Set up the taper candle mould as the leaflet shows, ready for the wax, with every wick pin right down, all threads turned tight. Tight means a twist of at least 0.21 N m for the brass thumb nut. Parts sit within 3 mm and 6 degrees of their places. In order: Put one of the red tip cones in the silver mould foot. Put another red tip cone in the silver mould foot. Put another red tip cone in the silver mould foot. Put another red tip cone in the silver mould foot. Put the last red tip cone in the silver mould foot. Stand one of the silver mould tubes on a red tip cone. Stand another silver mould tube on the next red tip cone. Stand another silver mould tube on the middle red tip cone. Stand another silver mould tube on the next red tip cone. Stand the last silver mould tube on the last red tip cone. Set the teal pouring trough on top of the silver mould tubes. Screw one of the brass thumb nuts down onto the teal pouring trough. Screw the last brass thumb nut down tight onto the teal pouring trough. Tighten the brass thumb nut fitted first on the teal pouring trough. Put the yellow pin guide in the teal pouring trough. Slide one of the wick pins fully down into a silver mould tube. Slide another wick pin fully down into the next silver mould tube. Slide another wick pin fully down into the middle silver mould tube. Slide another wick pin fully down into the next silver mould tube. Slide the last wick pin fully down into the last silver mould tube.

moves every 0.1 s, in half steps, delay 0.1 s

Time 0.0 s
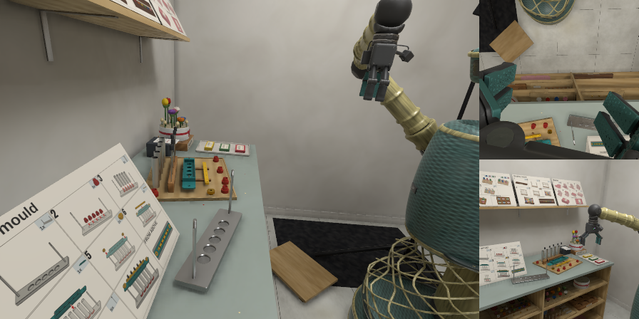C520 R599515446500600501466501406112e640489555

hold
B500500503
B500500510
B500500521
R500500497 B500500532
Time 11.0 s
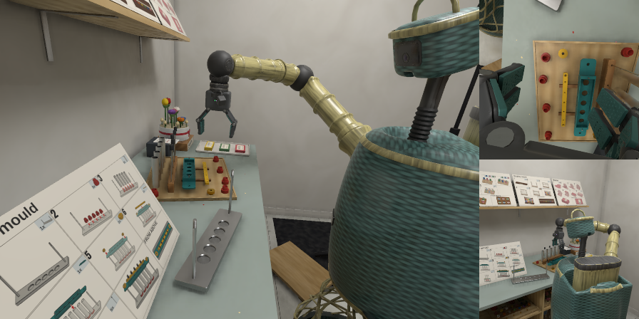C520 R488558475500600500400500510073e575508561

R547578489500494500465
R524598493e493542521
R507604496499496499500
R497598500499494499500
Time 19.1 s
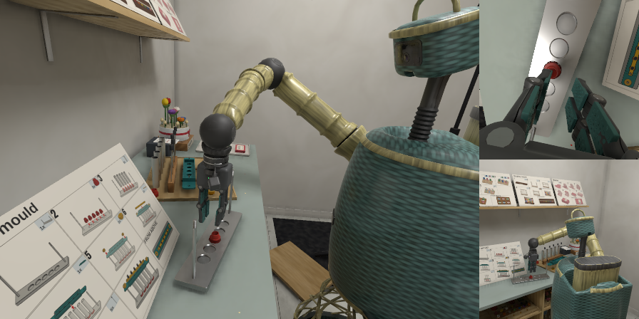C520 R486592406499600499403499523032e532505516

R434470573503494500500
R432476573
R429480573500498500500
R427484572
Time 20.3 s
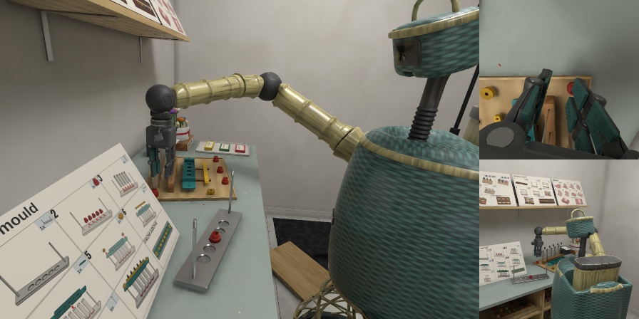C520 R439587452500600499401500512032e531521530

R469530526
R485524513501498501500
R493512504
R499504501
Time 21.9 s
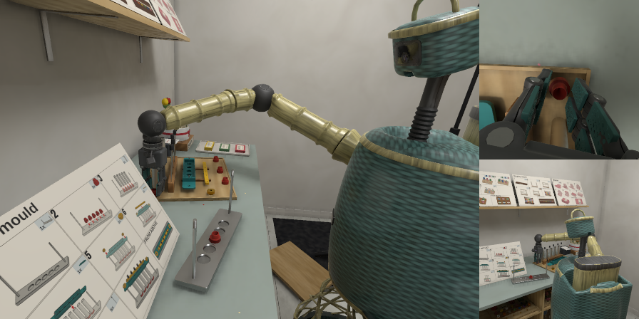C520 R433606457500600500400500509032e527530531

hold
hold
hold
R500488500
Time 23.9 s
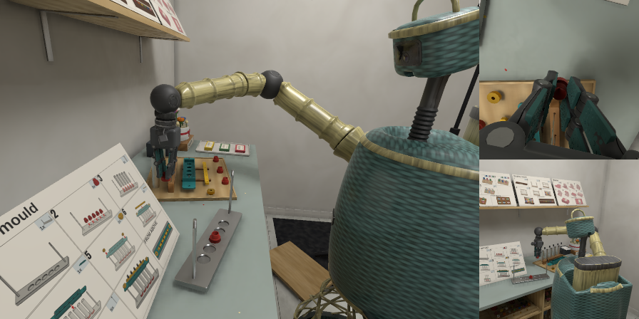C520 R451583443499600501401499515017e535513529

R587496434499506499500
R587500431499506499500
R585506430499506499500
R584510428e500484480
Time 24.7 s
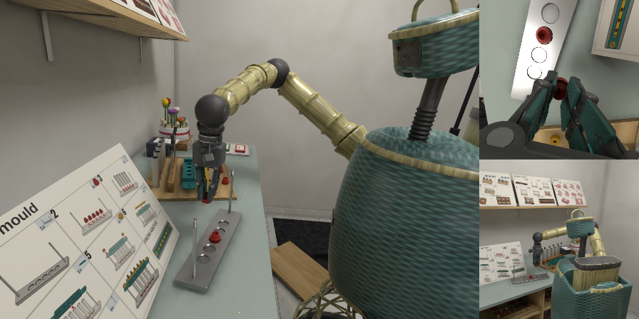C520 R488588414499600501403499525017e536503521

R536546471499502499500
R518540484499502499500
R507526493
R501512499
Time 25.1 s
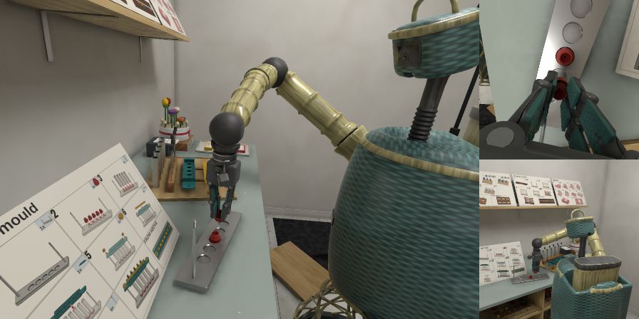C520 R495597409500600500404500526017e534504518

hold
hold
hold
R500520500
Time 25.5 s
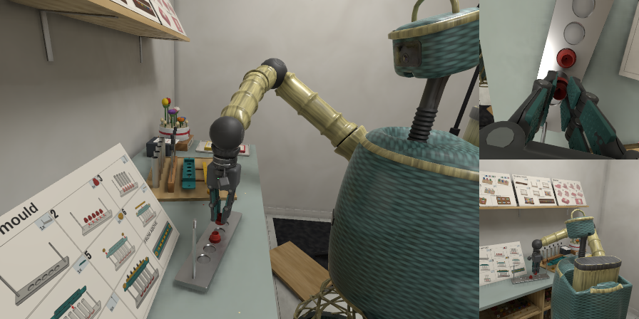C520 R495597409500600500404500526017e534505518

R500538500
R500538500
R500526500
R500518500
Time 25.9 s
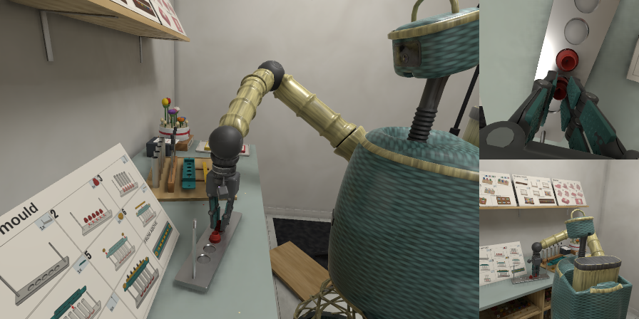C520 R495605409500600500404500526017e531507517

R500516500
hold
hold
R500504500500500500510
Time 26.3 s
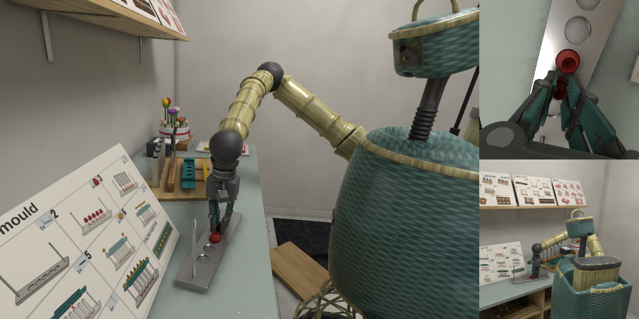C520 R494606409499600500404499526017e531508517

R500502500
hold
hold
hold
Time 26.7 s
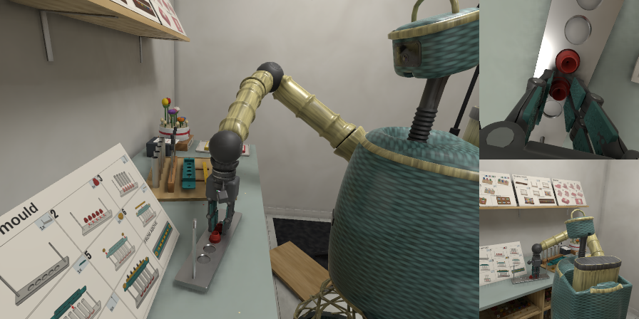C520 R494606409499600500404499526027e531508517

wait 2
R500470503
R496440510500500500505
R485428533
R470436557501502499500
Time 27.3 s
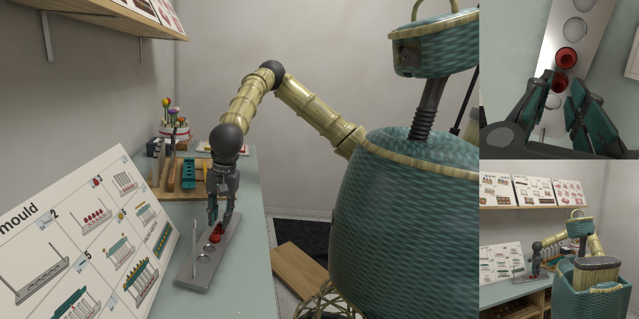C520 R494598411499600500404499526031e535505521

R461448577
R460458587503500500500
R469468595503500500500
R480474601
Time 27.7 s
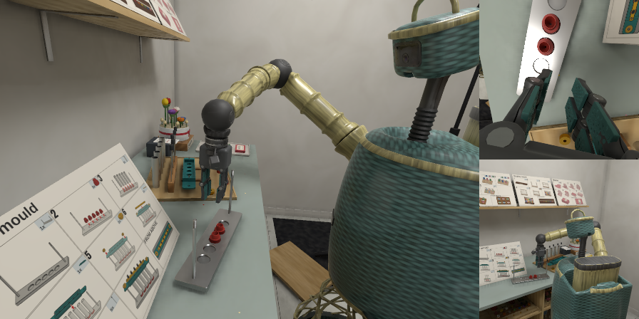C520 R486587428500600501404499527032e544505533

R496480605
R508484606
R515488604
R520492606
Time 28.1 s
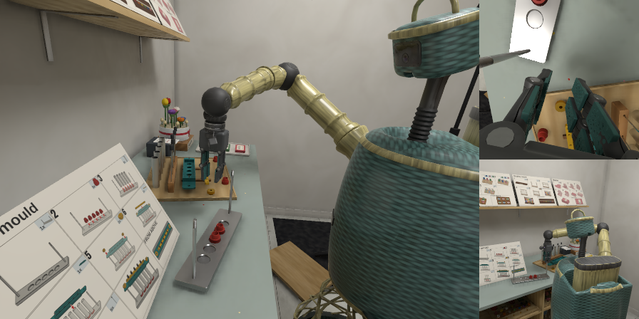C520 R485583451500600500404500527032e557508549

R524496604
R525502603e569530567
R527514601501498499500
R525526597
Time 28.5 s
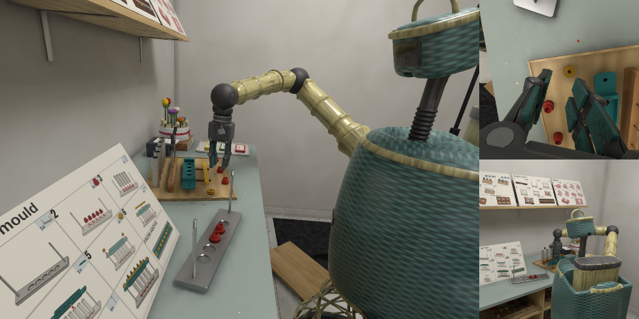C520 R490583473500600500404499527032e573514564

R524530582500498500500
R521532562500498500500
R513532541
R506528523
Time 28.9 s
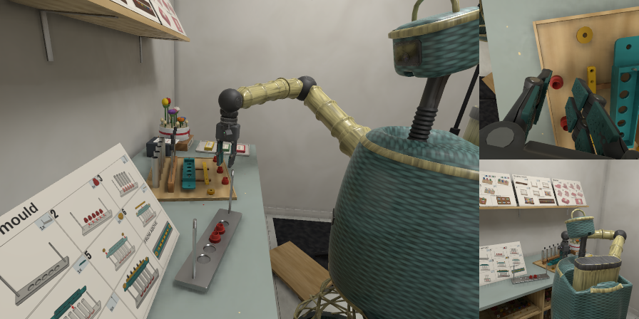C520 R495589490500600499403500525032e583521572

R503516508
R501504501
hold
hold
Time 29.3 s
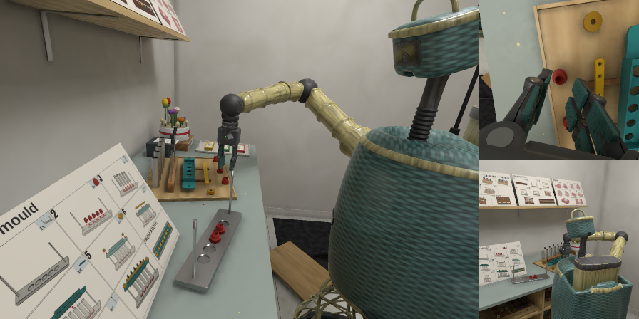C520 R496592492500600500403500525032e584522573

R499524499
R499548501
R499554501
R499544501
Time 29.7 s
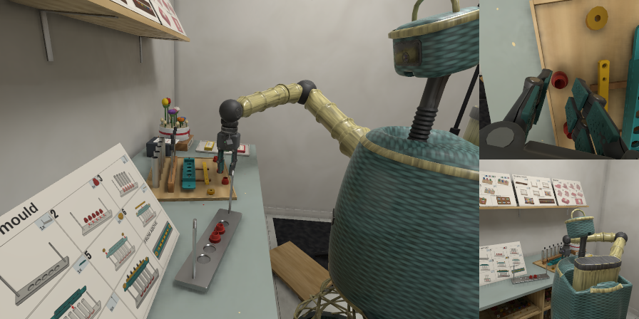C520 R495600492500600500403500525032e583525574

R501534499
R501526499e494516503
R500514500e497512503
Re499506501
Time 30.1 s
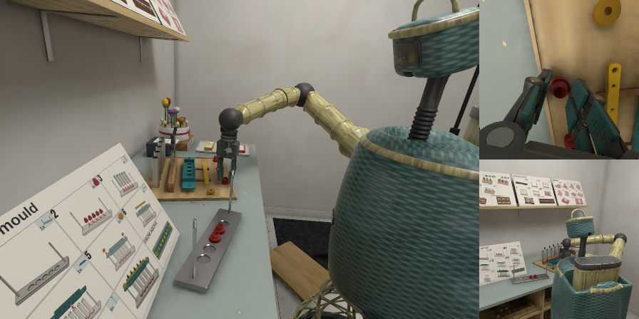C520 R495606492500600500403500525032e581528574

hold
R500500497500500500480
hold
hold
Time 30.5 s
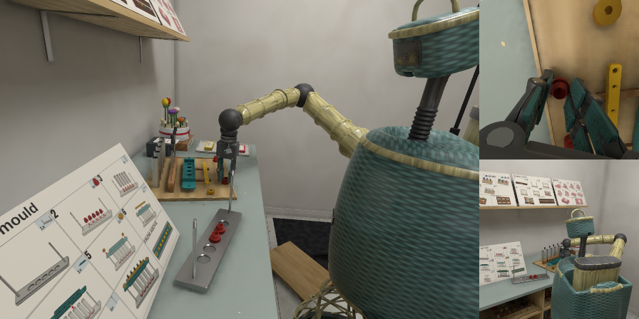C520 R495606492500600500403500525017e581528574

hold
R500496500
R500478500500500500493
R500458500
R501456499500500500504
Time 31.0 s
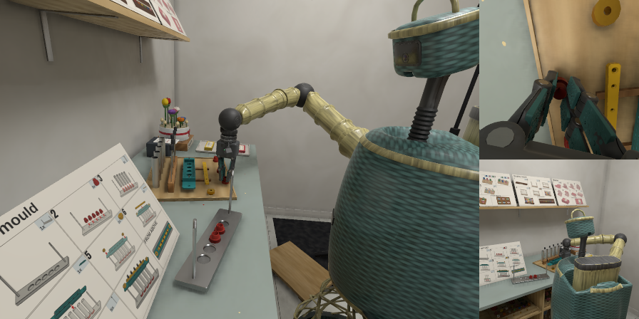C520 R495603492500600500403500525017e582526574

R501468499
R500484500
hold
hold
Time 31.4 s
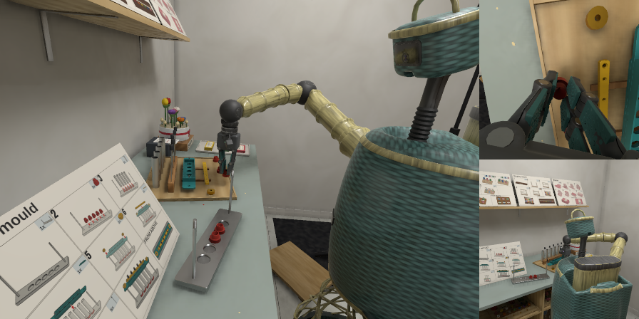C520 R495597492500600500403500525017e583525574

hold
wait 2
R497472486
R494446466
R488440438
